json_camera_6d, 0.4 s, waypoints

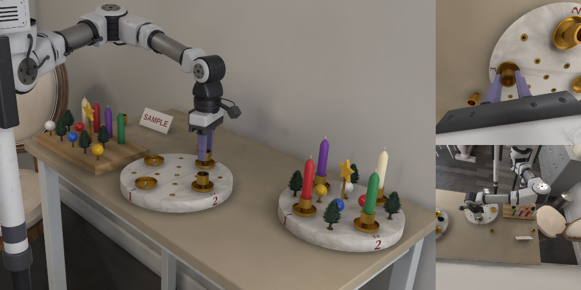R -33 23 1322, -5 93 36, -41 32 -86, 28. Base. Camera 575, 5 -93 -37
{"arm": {"position": [-0.033, 0.023, 1.322], "rotation": [0.913, 0.187, -0.363, -0.405, 0.316, -0.858], "gripper": 0.028}, "base": [0.000, 0.000, 0.000]}

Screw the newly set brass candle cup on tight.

{"arm": {"position": [-0.030, 0.022, 1.321], "rotation": [0.214, 0.362, -0.907, -0.976, 0.042, -0.213], "gripper": 0.000}, "base": [0.000, 0.000, 0.000]}
